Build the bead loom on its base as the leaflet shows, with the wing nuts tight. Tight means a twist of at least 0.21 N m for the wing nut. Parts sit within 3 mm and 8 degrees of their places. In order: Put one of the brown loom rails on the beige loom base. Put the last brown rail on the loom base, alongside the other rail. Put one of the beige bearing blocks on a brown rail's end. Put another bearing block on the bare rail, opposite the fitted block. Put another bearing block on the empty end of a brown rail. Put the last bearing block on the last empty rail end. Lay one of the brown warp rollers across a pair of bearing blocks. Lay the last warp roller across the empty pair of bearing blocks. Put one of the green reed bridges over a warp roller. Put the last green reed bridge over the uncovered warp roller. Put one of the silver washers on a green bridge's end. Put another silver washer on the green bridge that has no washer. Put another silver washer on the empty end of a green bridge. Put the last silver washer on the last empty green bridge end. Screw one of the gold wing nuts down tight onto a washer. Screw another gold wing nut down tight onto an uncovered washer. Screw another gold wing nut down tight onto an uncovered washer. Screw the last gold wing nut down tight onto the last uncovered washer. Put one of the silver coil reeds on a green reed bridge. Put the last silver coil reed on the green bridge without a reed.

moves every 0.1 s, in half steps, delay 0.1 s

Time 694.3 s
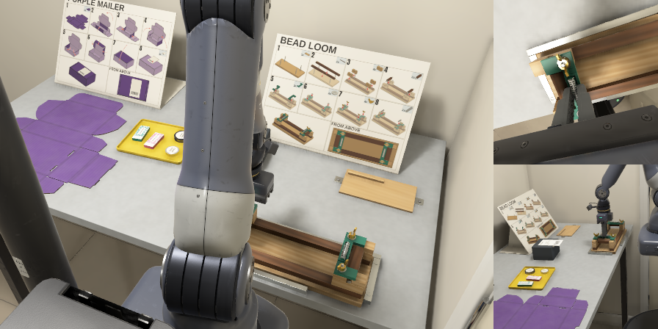C539 R504677421500600500592500461009e497543382

hold
hold
R502500498
hold
hold
R500500498500500500510
R500500500500500500507
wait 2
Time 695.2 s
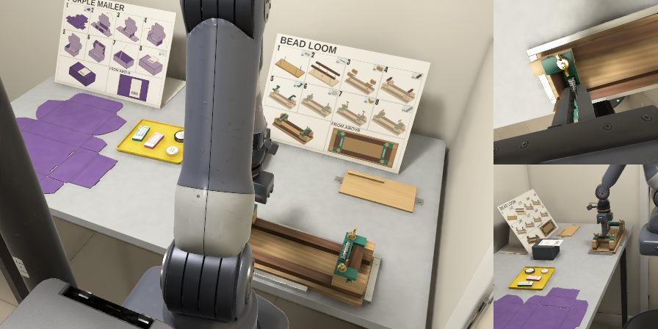C539 R504677421500600500592500461009e497543382

hold
hold
R502492498
R502470498
R502444498
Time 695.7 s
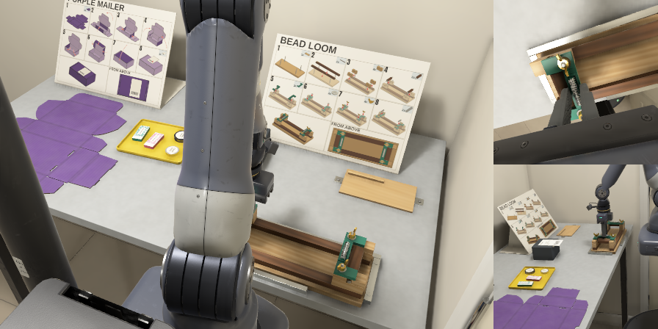C539 R504676421500600500592500461016e497543381

R504416498
R511398491500500500540
R524388482500500500540
R541390470498500500540
R561408458498498500540
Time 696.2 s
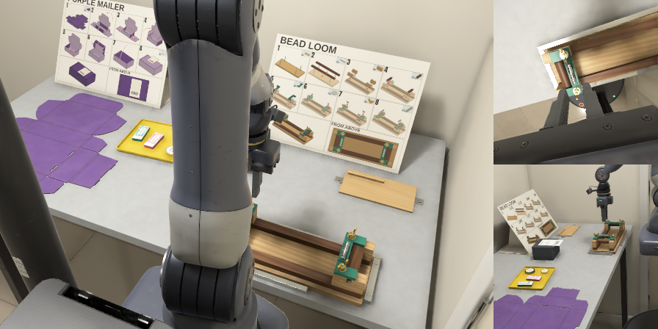C539 R507653419500600501592500461028e494537358

R572432451498498500540
R570460452498500500534
R562480456
R547492468
R532498477
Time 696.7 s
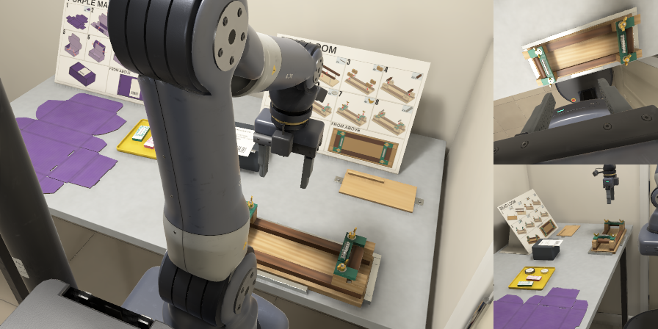C539 R523636407499600500592501462073e489536343

R517500488
hold
hold
hold
hold
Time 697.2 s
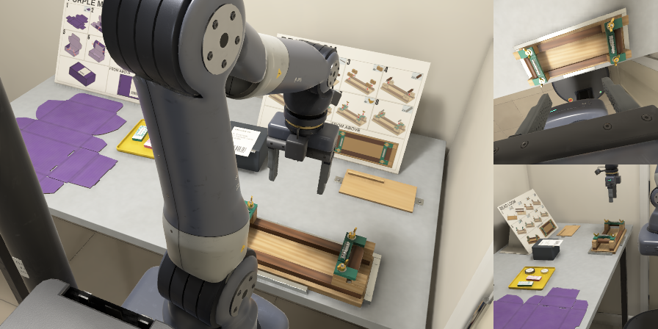C539 R528636405500600500592500462080e488536342

hold
hold
hold
hold
hold
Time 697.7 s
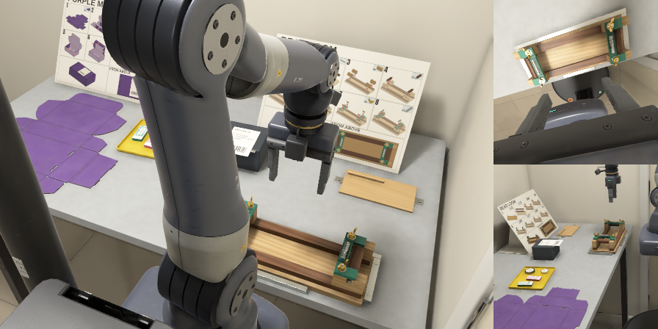C539 R528636405500600500592500462080e488536342

done
